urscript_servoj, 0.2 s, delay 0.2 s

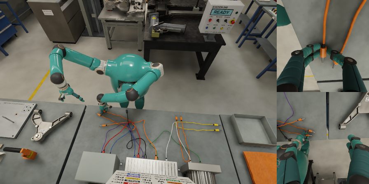R joints 4 127 21 107 -52 90 -63, 346 -380 1145, -1 -1 -100, 0 -100 1, 126, tips 0 -75 146, 12 74 147, -12 74 147. L joints 115 -5 -99 82 -79 56 94, 260 -225 839, -3 -10 -99, 98 -20 -1, 14, tips 0 17 146, 12 -14 147, -12 -14 147. Torso joints 473. Base. Camera 849 152 1972, -59 -5 -80, -8 100 0
servoj([0.0720, 2.2128, 0.3628, 1.8711, -0.9100, 1.5713, -1.0954]) # right
rq_move(0) # right
set_thumb([0.000, -0.075, 0.146]) # right
set_index([0.012, 0.074, 0.147]) # right
set_middle([-0.012, 0.074, 0.147]) # right
servoj([2.0028, -0.0799, -1.7328, 1.4277, -1.3757, 0.9701, 1.6444]) # left
rq_move(226) # left
set_thumb([0.000, 0.017, 0.146]) # left
set_index([0.012, -0.014, 0.147]) # left
set_middle([-0.012, -0.014, 0.147]) # left
set_torso([0.473])
set_base([0.000, 0.000, 0.0000])

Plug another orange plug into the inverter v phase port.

servoj([2.0457, -0.0257, -1.6850, 1.4673, -1.3427, 1.0086, 1.6317]) # left
rq_move(255) # left
set_thumb([0.000, -0.001, 0.137]) # left
set_index([0.012, -0.002, 0.141]) # left
set_middle([-0.012, 0.000, 0.141]) # left
